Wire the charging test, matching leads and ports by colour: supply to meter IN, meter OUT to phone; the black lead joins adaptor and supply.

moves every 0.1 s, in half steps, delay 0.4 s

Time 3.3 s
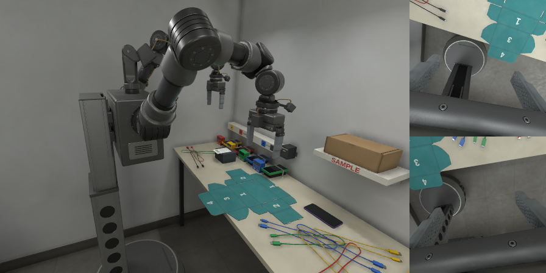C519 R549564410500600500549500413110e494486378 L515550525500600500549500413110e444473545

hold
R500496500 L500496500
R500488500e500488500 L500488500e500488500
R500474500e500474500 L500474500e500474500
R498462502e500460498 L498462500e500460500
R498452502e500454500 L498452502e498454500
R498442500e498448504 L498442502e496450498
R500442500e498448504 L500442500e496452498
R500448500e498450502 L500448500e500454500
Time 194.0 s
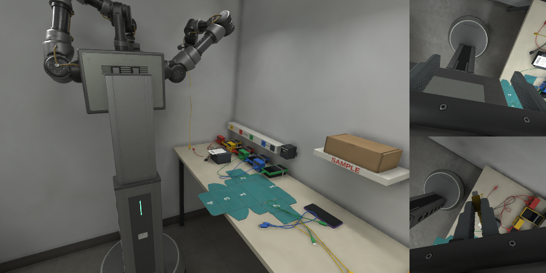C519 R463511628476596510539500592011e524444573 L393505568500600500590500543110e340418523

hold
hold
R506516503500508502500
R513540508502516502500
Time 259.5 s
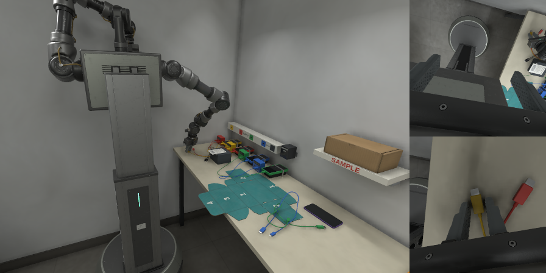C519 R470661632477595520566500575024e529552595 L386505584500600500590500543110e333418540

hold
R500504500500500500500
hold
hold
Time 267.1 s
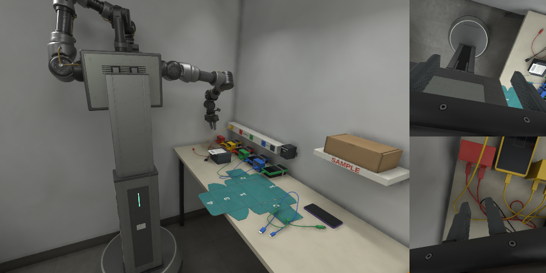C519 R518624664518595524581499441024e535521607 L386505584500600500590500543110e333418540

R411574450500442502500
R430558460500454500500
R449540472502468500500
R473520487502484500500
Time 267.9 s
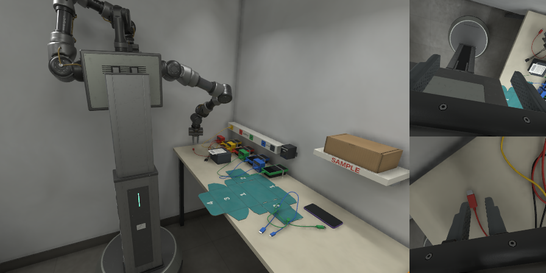C519 R483647645497595531599500512024e533543599 L386505584500600500590500543110e333418540

R498510500
R494524499
R492542501
R492552503
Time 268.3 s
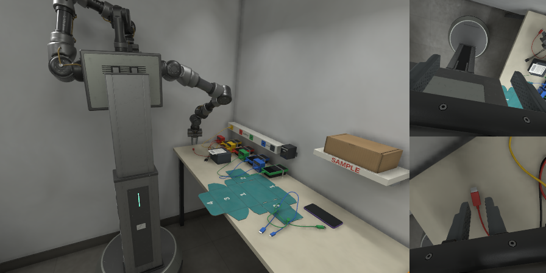C519 R482648644496595531599500514024e532544598 L386505584500600500590500543110e333418540

R494552501
R496540500500500502500
R498524500
R500514500
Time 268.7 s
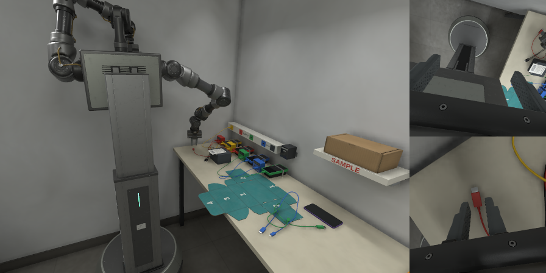C519 R481652644496595531599500514024e531548597 L386505584500600500590500543110e333418540

R500506500
hold
hold
R500502500500500500476
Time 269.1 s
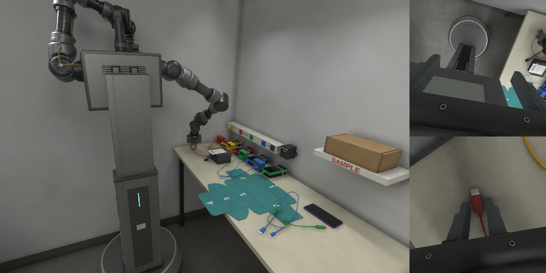C519 R480660644495595530599501514024e528555595 L386505584500600500590500543110e333418540

hold
hold
hold
R498502500500500500500
hold
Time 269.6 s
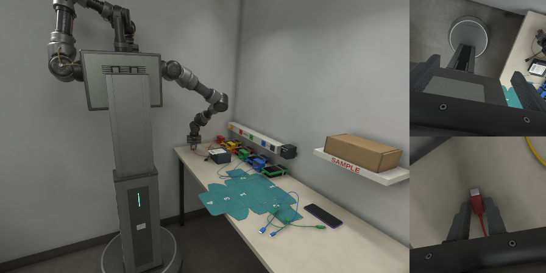C519 R480661644495595530599501514024e527556595 L386505584500600500590500543110e333418540

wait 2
R500482498
R504460498500504500500
R524430499500516500500
R545410497500530500500
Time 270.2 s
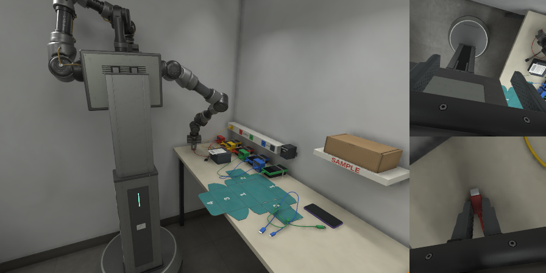C519 R481661644495595531599500514015e527556595 L386505584500600500590500543110e333418540

R571400494500546500500
R589400492500560500500
R602406489498566500500
R604410491498568500500
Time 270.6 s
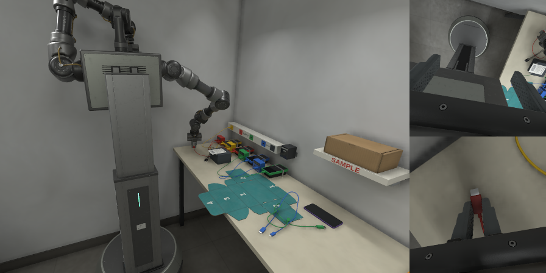C519 R482654644497595531599500510015e530550596 L386505584500600500590500543110e333419540

R611422496500568500500e479346566
R611440498500564500500e472372551
R586462502500548500500
R550482502500526500500
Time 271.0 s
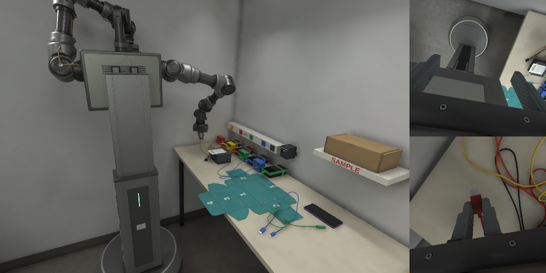C519 R498635642508595530597501474015e537524603 L386505584500600500590500543110e333418540

R526494501500514500500
R520498498500510500500e505500492
R520496500500510500500e510504485
R522496502500510500500e515504475
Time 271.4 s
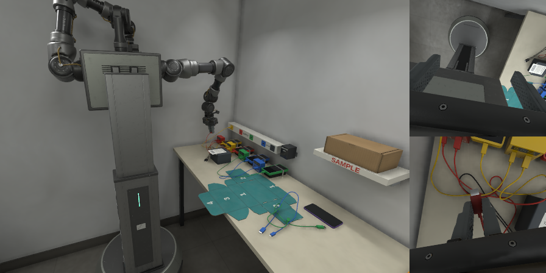C519 R518623642519595524578500438015e532499613 L386505584500600500590500543110e333418540

R522496500500510500500e517512472
R520496500500510500500e517516472
R520496500500510498500e517516470
R520496500500510498500e518518468
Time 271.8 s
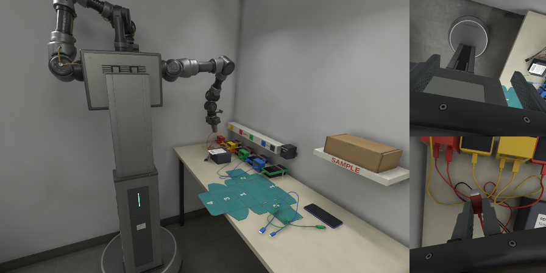C519 R523622643520595522573501431015e533498612 L386505584500600500590500543110e333418540

R518496502500510500500e515516472
R518494502500510500500e515516472
R518496500500510500500e513516473
R520496502500510500500e513518475
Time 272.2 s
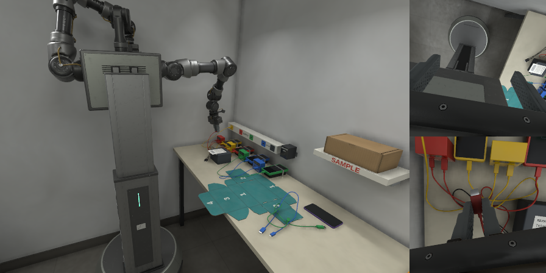C519 R528621643522595521568500426015e536500606 L386505584500600500590500543110e333418540

R530498503500512500500e511520473 Le500502498
R538494506500516500500e511522471 Le500496500
R542496507500516500500e511520473
R540496506500516500500e508520479 Le500500498
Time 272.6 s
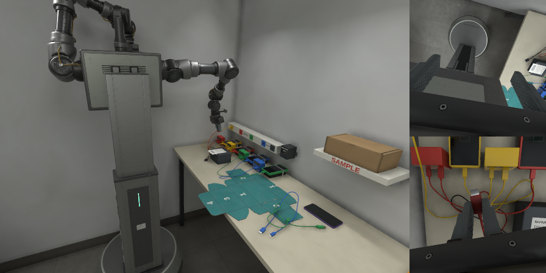C519 R531620643524595519563500422015e539503601 L386505584500600500590500543110e333418540

R542496507500518500500e506518481
R545496509500518500500e504516486
R568506520500514500500e498514502
R591514532500512500500
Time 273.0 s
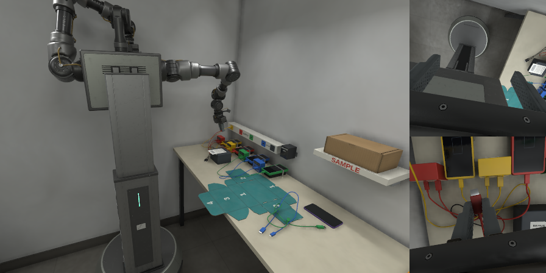C519 R538620644525595517555500416015e541507595 L386505584500600500590500543110e333419540

R585516534
R561514527
R530508515
hold
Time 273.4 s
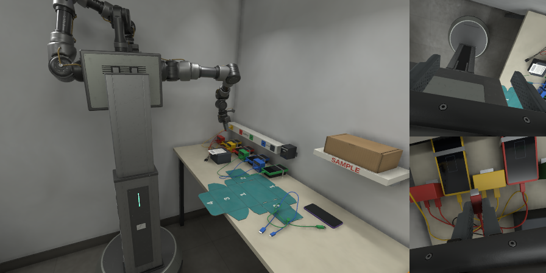C519 R548620646527595514545500411015e542510593 L386505584500600500590500543110e334418540

hold
hold
hold
R500500500
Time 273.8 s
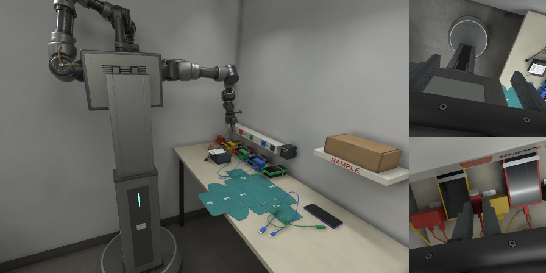C519 R561623651527596513542500409015e540511599 L387505584500600500590500543110e334418540

R502500500
R506502499
R514504500
R526508501
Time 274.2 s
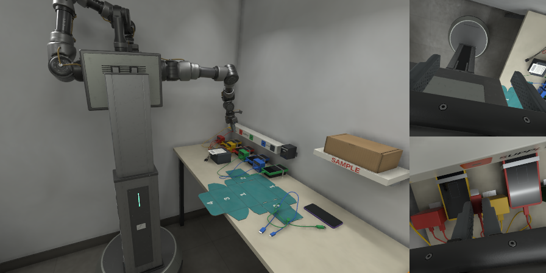C519 R561622651527595513542500409015e540511599 L386505584500600500590500543110e334418540

R536510502
R534508504
R530504505
R523502507
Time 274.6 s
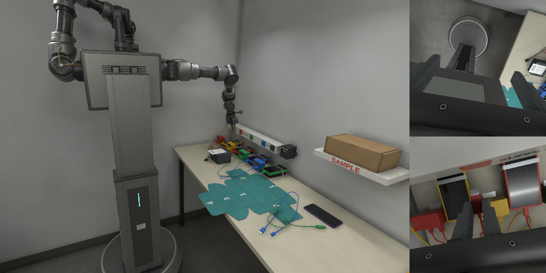C519 R562623651527595513542500409015e540512599 L386505584500600500590500543110e334418540

R521500508500500498500
R519500508500502496500
R521500510
R523502511
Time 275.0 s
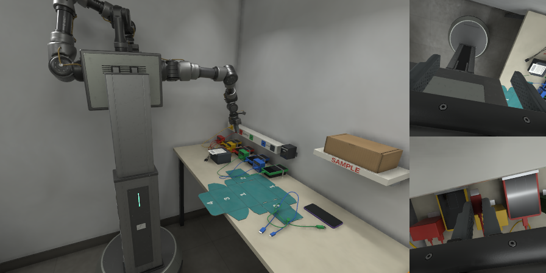C519 R568625652527596513542500409015e538512602 L386505584500600500590500543110e334418540

R523502511503500494500
R519502510
hold
hold
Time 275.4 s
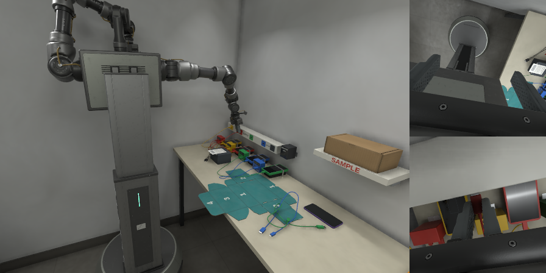C519 R571625653527596512542499409015e537513605 L386505583500600500590500543110e334418540

hold
R515502508
R511502505502500498500
R508502503
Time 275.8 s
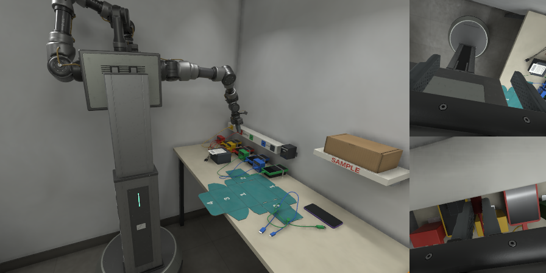C519 R572625653527595512542499409015e536513606 L385505583500600500590500543110e334418540

R502500502502500500500
R500500500
R498500500
R498500498500500500500
hold
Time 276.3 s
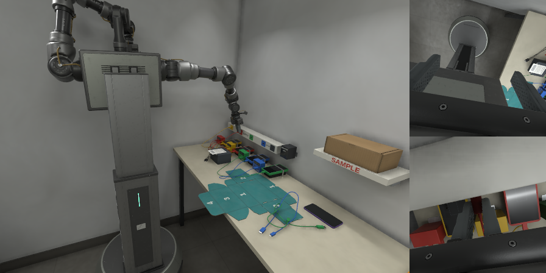C519 R572625653527596512542499409015e537513606 L386505584500600500590500543110e334418540

hold
R498500500500500502510
R496500500500500502509
hold
R498500500
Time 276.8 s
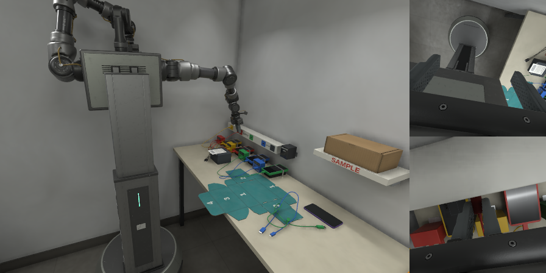C519 R572625653527595513542500409015e537513604 L386505584500600500590500543110e334418540

R496492498
R489478495
R468466484500498500500e521480460
R441460471500494500500
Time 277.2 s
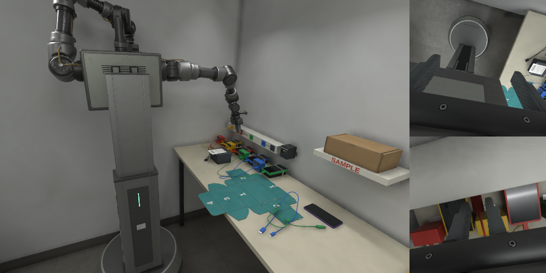C519 R572625653526596512542500409024e537513604 L386505584500600500590500543110e334418540

R420470461500480500497
R412488462500458500500
R412508462500434500500
R417522467500418500500
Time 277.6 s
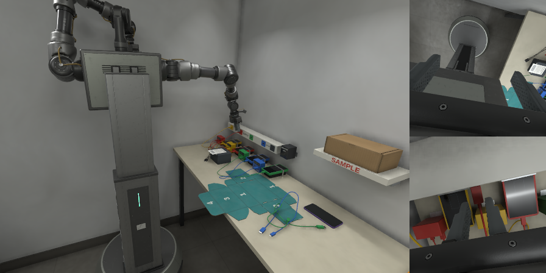C519 R568620652526596513543500410024e539511600 L386505584500600500590500543110e334418540

R423528467500410500500
R425526468500408500500
R421520465500406502500
R420512463500406502500e504494482
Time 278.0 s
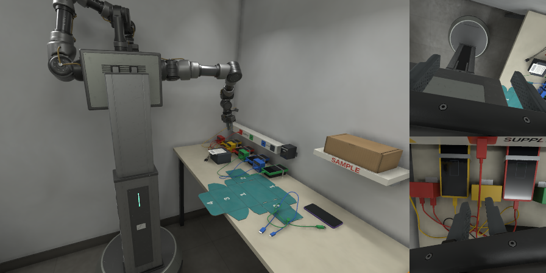C519 R553618645523595519564500423024e543507589 L386505584500600500590500543110e334418540

R418508461500404500500
R418504461500406500500
R420508461500406502500
R424518461500406502500
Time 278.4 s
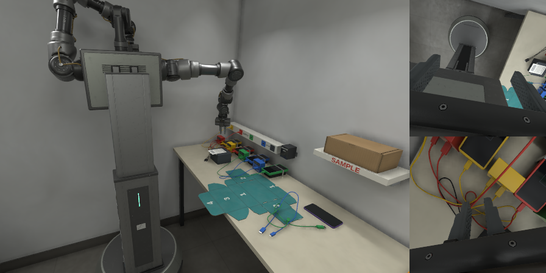C519 R536623638506595529598500482021e544504585 L386505584500600500590500543110e334418540

R428530462500406500500
R432540462500406500500
R434546462500406500500e478528570 Le498500500
R436548463500406502500
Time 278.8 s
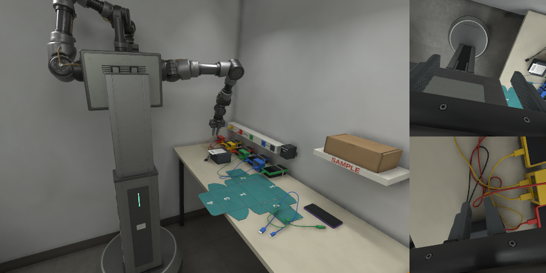C519 R520625630487595527590500545021e545503584 L386505584500600500590500543110e334418540

R436548461500406502500
R436548461500406500500
R438546461500408500500
R442544463500410500500
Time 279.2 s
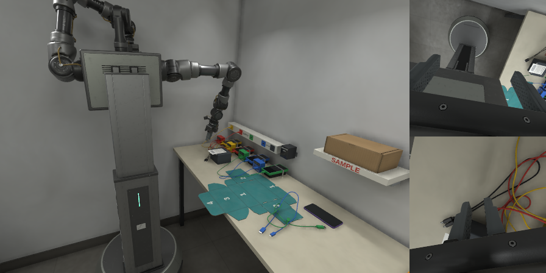C519 R507633622473595514545500589021e542507594 L386505584500600500590500543110e334418540

R451538468500422500500
R464528476500442500500
R479516486500466500500
hold
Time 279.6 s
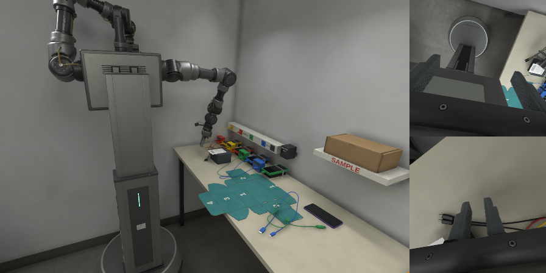C519 R496641615469595497491500600021e536516606 L386505584500600500590500543110e334418540

hold
hold
hold
hold
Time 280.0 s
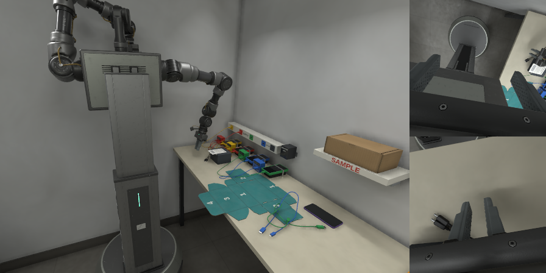C519 R488647610473595485450500587021e531523613 L386505584500600500590500543110e334418540

B497500500
B492500500
R500500498 B486500500
B480500500
B474500500
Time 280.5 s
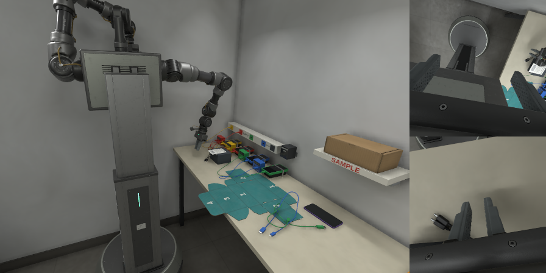C519 R488647610473595485450500587021e531523614 L386505584500600500590500543110e334418540

B468500499
B463500499
B458500499
B454500500
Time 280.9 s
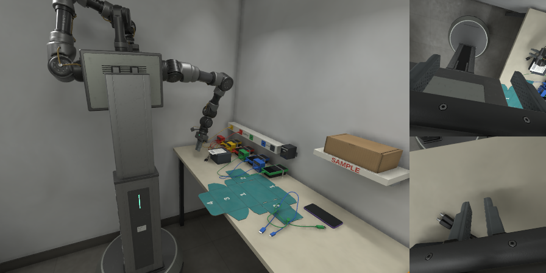C519 R490648606473595484450500587021e533523609 L388505580500600500590500543110e336418535

B449500500
B445500500
B440500500
B436500500
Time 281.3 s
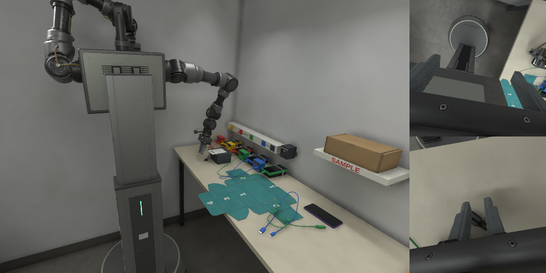C519 R496647594473595484450500587021e539523595 L394505568500600500590500543110e342418521

B433500500
B432500500
B429500500
B427500500
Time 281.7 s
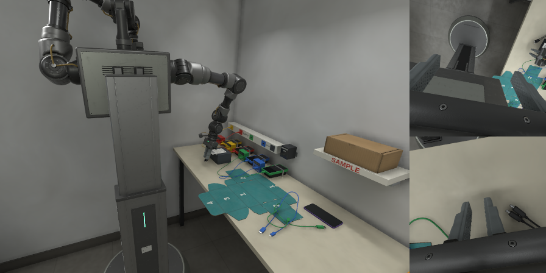C519 R507647571473595485450500587021e549523575 L405505545500600500590500543110e352418501

B425500500
B425500500
B423500500
B423500500
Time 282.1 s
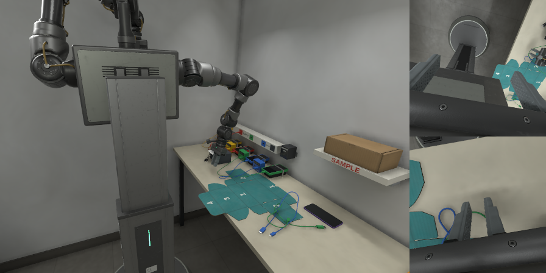C519 R519647545473595485450500587021e562523548 L417505518500600500590500543110e365418474

B424500500
B426500500
B426500500
B428500500
